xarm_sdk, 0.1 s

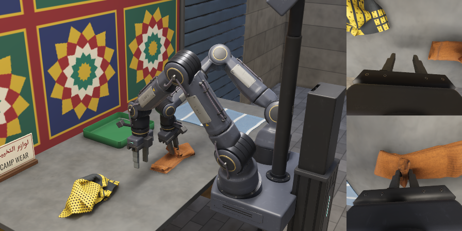R 452 -22 839, -3 -26 -97, 12 96 -26, 22. L 439 230 898, 0 0 -100, 5 -100 0, 48. Base. Camera -469 1388 1714, 51 -77 -39, -83 -55 1
right.set_servo_cartesian([452.1, -22.0, 838.9, -164.9, 0.1, 173.1])
right.set_gripper_position(172)
left.set_servo_cartesian([439.0, 230.4, 898.3, -180.0, -0.2, 2.7])
left.set_gripper_position(374)
base.move(0.0, 0.0, 0.0)

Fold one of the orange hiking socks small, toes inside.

right.set_servo_cartesian([453.5, -10.2, 839.2, -164.9, 0.2, 173.1])
right.set_gripper_position(262)
left.set_servo_cartesian([439.2, 230.4, 898.1, -179.9, -0.2, 2.7])
base.move(0.0, 0.1, 0.0)
